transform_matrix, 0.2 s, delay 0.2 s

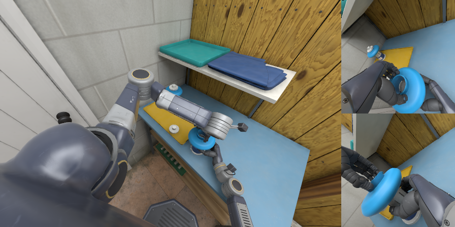R 465 72 72, 10 99 -9, 99 -10 1, 53, tips 16 12 124, 21 80 125, 3 80 125, -12 85 122, -28 79 109. L 468 75 162, 1 -1 -100, -88 -48 0, 63, tips 15 -8 125, 21 -85 126, 4 -86 125, -13 -86 122, -28 -88 109. Base. Camera 102 43 646, 59 37 -72, 53 -85 0
right matrix: 0.002 0.995 0.104 0.465 0.091 -0.104 0.990 0.072 0.996 0.008 -0.090 0.072; gripper: 0.053; thumb: 0.016 0.012 0.124; index: 0.021 0.080 0.125; middle: 0.003 0.080 0.125; ring: -0.012 0.085 0.122; little: -0.028 0.079 0.109
left matrix: 0.483 -0.876 0.007 0.468 -0.875 -0.483 -0.010 0.075 0.013 -0.001 -1.000 0.162; gripper: 0.063; thumb: 0.015 -0.008 0.125; index: 0.021 -0.085 0.126; middle: 0.004 -0.086 0.125; ring: -0.013 -0.086 0.122; little: -0.028 -0.088 0.109
base: 0.000 0.000 0.000

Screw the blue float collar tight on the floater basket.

right matrix: 0.005 0.995 0.104 0.465 0.089 -0.104 0.991 0.072 0.996 0.004 -0.089 0.072; gripper: 0.038; thumb: 0.018 0.050 0.114; index: 0.021 0.061 0.122; middle: 0.004 0.069 0.123; ring: -0.012 0.079 0.121; little: -0.027 0.077 0.109
left matrix: 0.811 -0.584 -0.001 0.468 -0.584 -0.811 0.001 0.076 -0.001 -0.001 -1.000 0.161; gripper: 0.039; thumb: 0.015 -0.025 0.123; index: 0.021 -0.076 0.125; middle: 0.004 -0.080 0.125; ring: -0.013 -0.079 0.122; little: -0.027 -0.081 0.109
